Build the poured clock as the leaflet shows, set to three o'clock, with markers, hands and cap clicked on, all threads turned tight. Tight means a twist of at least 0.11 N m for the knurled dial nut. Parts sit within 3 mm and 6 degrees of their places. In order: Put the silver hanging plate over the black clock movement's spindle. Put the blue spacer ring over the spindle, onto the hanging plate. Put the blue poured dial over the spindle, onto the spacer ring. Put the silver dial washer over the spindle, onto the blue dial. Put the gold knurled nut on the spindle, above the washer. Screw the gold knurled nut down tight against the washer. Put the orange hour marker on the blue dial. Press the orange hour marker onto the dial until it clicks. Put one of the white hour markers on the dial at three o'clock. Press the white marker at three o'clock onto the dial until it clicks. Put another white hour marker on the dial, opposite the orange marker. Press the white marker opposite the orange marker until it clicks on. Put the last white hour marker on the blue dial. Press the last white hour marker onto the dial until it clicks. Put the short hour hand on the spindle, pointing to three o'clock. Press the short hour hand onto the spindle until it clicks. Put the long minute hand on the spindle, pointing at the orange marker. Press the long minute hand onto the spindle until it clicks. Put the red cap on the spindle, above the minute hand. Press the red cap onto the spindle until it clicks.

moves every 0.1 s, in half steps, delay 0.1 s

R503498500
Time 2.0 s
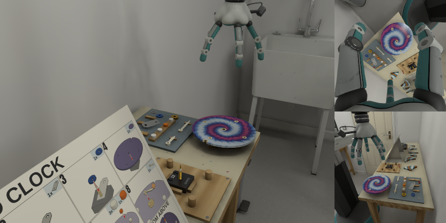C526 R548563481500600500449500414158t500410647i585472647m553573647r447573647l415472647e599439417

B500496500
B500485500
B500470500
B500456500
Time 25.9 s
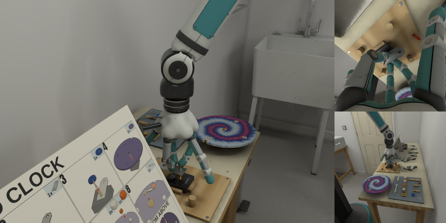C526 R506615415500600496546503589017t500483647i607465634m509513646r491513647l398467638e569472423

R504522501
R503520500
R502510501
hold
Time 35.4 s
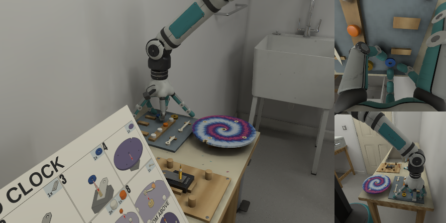C526 R496629508500600500480500598034t500475633i613464629m514520633r485520632l388463630e566504470

Rt500505500m497496500
Rt500505500m497496500r503496500
Rt500504500m497496500r503496500
Rt500504500m497496500r503496500
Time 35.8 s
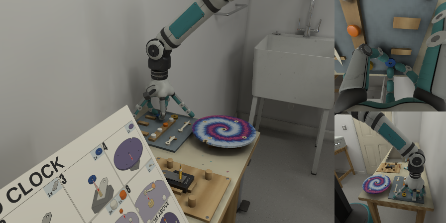C526 R496629508500600500480500598023t500481633i613464629m511516633r488516633l389464631e566504470

Rt500505500m497496500r503496500
Rt500499500m500500499r503496500
Rt500502498i499500501m499498497r501499498
Rt500503497i495501505m498497497r501498497l501500501
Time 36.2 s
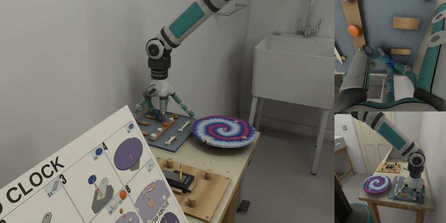C526 R496629509500600500480500598019t500482633i613464629m510514633r490513634l389464631e566503470

Ri494502505l503501502
Ri494502505l504501503
Ri495502504m499497499l503501503
Ri494502504l506502505
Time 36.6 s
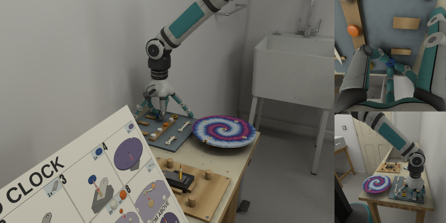C526 R495629508500600500480500598019t500482633i607465634m510515632r490513632l393465634e566503470

hold
Ri494502504l503501502
R503494502
R503488502
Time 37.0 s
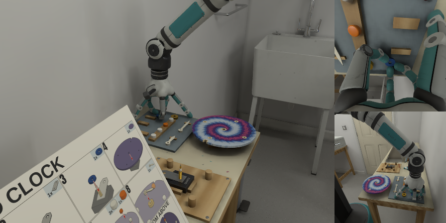C526 R495629508500600500480500598019t500482633i604466636m510514633r490513632l395466636e567503470

R503482500l503501502
R503476500l504501502
R504464495
R505456484
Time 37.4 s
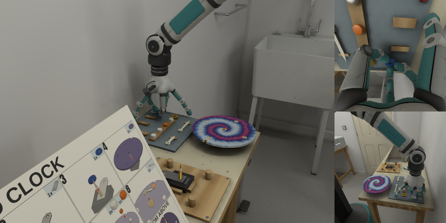C526 R496625508500600500480500598018t500483633i600467639m510514633r490513632l400467639e567501470

R508458452500496500500
R514470421500492500500
R517478399500492500500
R520484388500492500500
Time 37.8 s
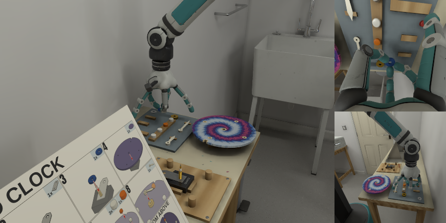C526 R497617496500600500477500597018t500483633i600468639m510514633r490513632l401467639e568490465

R520488385500490500500
R520488385498490499500
R518488387498490499500
R518488387499490502500
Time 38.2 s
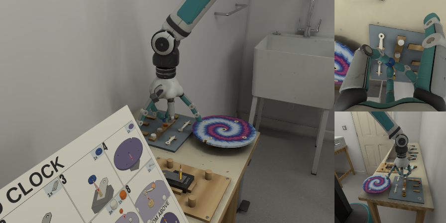C526 R501615470500600501470500595018t500483633i600468639m510514633r490513632l401467639e568479452

R520488385499492502500
R520488385498492499500
R518488387498490499500
R518488387498490499500
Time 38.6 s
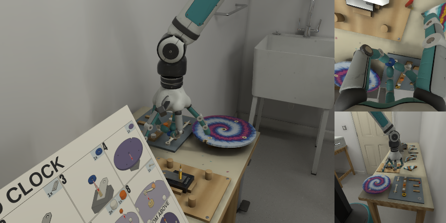C526 R505613445500600501463500593018t500483633i600468639m510514633r490513632l401467639e570472439

R519488393500492500500
R519488400500492500500r502499499
R515492415497492500500
R514498431497494500500
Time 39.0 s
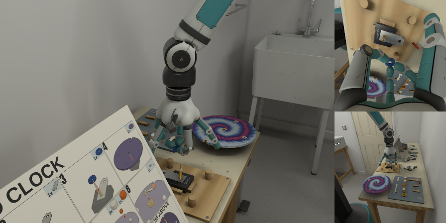C526 R508610421500600501457499590018t500483633i600468639m510514633r490514632l401467639e572468426

R508506452
R506512472500498500500
R504508488
hold
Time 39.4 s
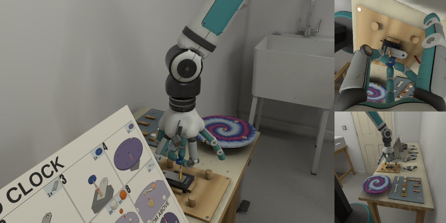C526 R509613412500600501455499589018t500483633i600468639m510514633r490514632l401467639e572469420

hold
R503498502
hold
hold
hold
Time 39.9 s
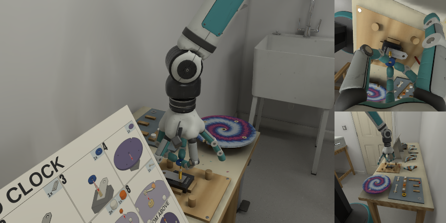C526 R509613412500600500455500589018t500483632i600468639m510514633r490514632l401467639e572469420

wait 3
R502500501
R502510501
R503518500
R503522500
R503520500m498498498r503499499
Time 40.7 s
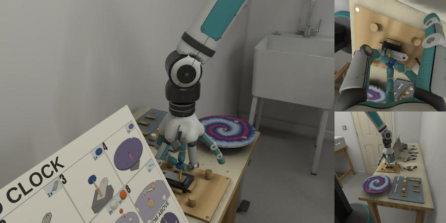C526 R509616412500600500455500589018t500483632i600468639m510514633r490514632l401467639e570471420

R503512502
hold
hold
hold
